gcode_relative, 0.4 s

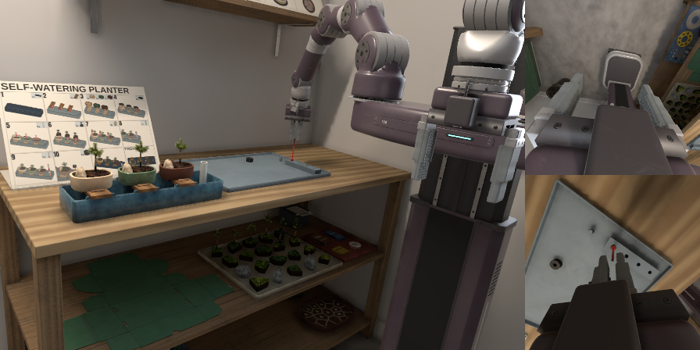R -176 -665 122, -15 -14 -98, -70 71 0, 15. L 377 167 252, 0 0 -100, 0 -100 0, 94. Base. Camera 928 373 380, -65 -71 -27, -75 65 10

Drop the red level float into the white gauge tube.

T1 G91 G1 X0.4 Y0.1 Z-7.4
